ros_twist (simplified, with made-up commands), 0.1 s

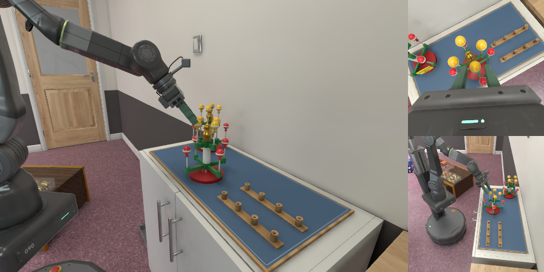R 576 181 221, 59 15 -79, 24 -97 -1, 37. Base. Camera 679 -455 378, -10 94 -32, 99 11 2

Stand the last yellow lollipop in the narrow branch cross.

twist: {linear: {x: -0.141, y: -0.043, z: 0.115}, angular: {x: 0.00, y: 0.00, z: 0.00}}
gripper: {position: 0.077}
cmd_vel: {linear: {x: 0.000, y: 0.000}, angular: {z: 0.00}}
